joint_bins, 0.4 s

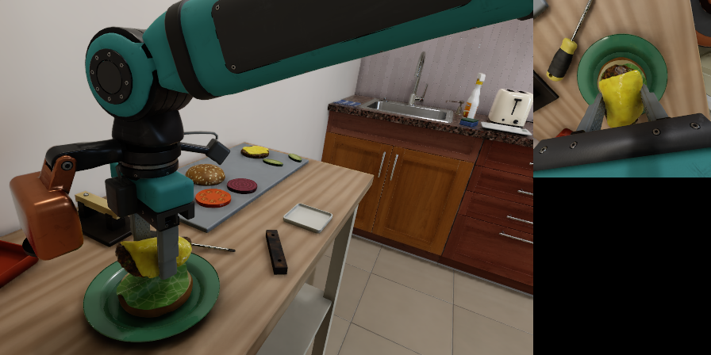R joints 2 -5 115 0 69 -68, 589 -19 66, 0 0 -100, -91 41 0, 53. Camera 361 264 331, 27 -88 -39, -94 -33 9

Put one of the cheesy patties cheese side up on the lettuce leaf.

128 130 133 128 120 128 120
